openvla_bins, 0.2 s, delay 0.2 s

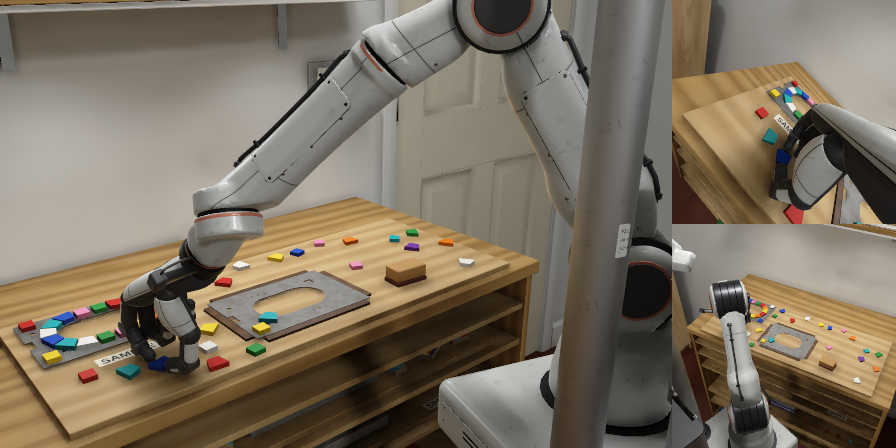R -257 212 1028, 1 94 33, -82 -18 54, 14, tips 25 41 155, 24 92 156, 9 61 105, -14 57 93, -30 55 84. Base. Camera 550, -1 -94 -33

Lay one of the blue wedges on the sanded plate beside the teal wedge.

128 128 128 128 128 128 18 128 132 128 128 124 128 128 128 128 128 128 128 128 128 128 128 128 128
